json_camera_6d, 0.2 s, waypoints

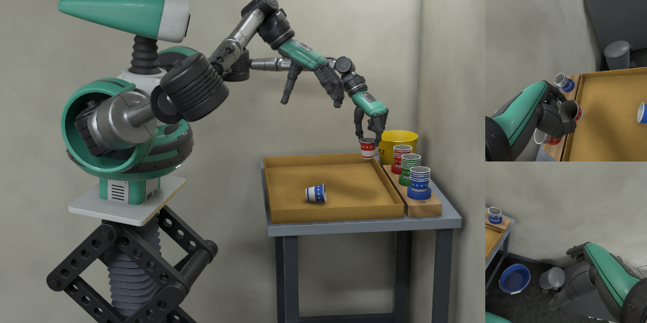R 148 -133 1521, 4 95 32, 96 5 -28, 96, tips 15 -12 123, 21 106 124, 4 106 125, -13 107 122, -28 104 102. L 356 -60 1986, 4 95 30, -64 -21 74, 24, tips 15 -20 124, 15 -74 125, 6 -44 66, -10 -41 59, -22 -41 54. Base. Camera 748, -4 -95 -32
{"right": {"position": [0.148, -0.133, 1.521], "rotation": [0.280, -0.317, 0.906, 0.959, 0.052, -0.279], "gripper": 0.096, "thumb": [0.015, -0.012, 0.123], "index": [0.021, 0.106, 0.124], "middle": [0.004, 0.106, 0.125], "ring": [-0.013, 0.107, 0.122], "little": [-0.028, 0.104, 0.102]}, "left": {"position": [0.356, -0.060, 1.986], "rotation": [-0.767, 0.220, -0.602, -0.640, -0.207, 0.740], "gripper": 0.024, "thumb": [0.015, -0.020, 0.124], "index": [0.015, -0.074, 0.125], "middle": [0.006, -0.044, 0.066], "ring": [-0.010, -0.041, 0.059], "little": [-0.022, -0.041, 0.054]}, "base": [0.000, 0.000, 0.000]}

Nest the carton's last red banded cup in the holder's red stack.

{"right": {"position": [0.148, -0.133, 1.521], "rotation": [0.280, -0.317, 0.906, 0.959, 0.052, -0.279], "gripper": 0.096, "thumb": [0.015, -0.012, 0.123], "index": [0.021, 0.106, 0.124], "middle": [0.004, 0.106, 0.125], "ring": [-0.013, 0.107, 0.122], "little": [-0.028, 0.104, 0.102]}, "left": {"position": [0.401, -0.080, 2.012], "rotation": [-0.720, 0.241, -0.651, -0.693, -0.189, 0.696], "gripper": 0.009, "thumb": [0.015, -0.024, 0.124], "index": [0.016, -0.070, 0.125], "middle": [0.006, -0.044, 0.066], "ring": [-0.010, -0.041, 0.059], "little": [-0.021, -0.040, 0.054]}, "base": [0.000, 0.000, 0.000]}
